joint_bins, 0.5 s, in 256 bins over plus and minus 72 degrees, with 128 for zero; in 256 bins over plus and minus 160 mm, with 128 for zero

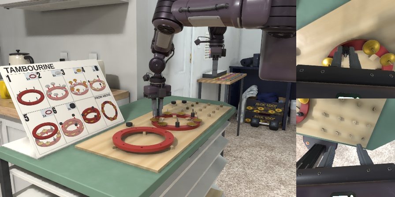R joints 140 65 -132 127 -82 18 127, 379 -289 195, 0 0 -100, 32 -95 0, 51. L joints 93 -2 -115 62 -69 14 126, 539 -23 38, 0 0 -100, -50 -87 0, 15. Torso joints 768. Base. Camera 24 887 334, 51 -83 -22, -85 -52 0

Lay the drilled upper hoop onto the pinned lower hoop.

128 128 128 128 128 128 128 118 128 128 128 128 128 128 128 65 128 128 128 128
